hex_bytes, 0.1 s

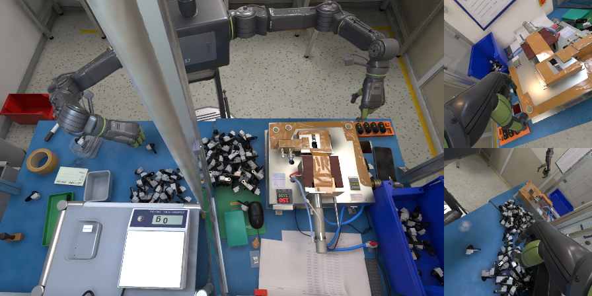R -325 777 384, 0 100 -3, 99 0 16, 6, tips 15 32 124, 15 62 125, 6 44 74, -10 40 66, -21 38 59. L 472 804 510, -4 100 4, -4 -4 100, 41, tips 15 -9 116, 15 -85 117, 7 -44 74, -10 -40 66, -21 -39 60. Base. Camera 1014, -3 91 41, 100 3 0

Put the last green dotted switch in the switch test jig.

8027F7801800800800F168008008008008008008008008008008008008008008008098027FB80080080093D8008008008008008008008008008008008008008008007DC6A57FD
